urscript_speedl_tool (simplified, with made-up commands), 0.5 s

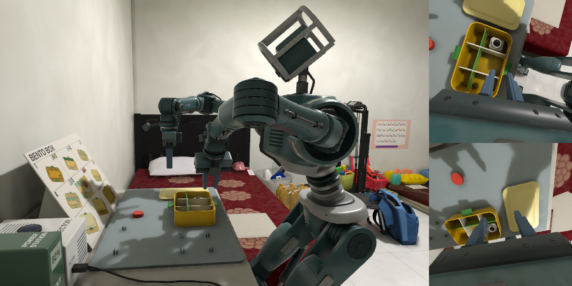R -163 262 1141, 0 100 0, -13 0 99, 59. L -10 300 1002, -9 88 46, 98 -1 21, 24. Base. Camera 422, 0 16 99, 100 -1 0

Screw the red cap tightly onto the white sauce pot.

right: speedl(in_tool([0.136, -0.155, 0.081, -0.01, 0.00, -0.02]), a=5)
right: rq_move(119)
left: speedl(in_tool([-0.062, 0.012, 0.003, -0.05, 0.25, 0.15]), a=5)
left: rq_move(199)
set_base([0.000, 0.000, 0.000])
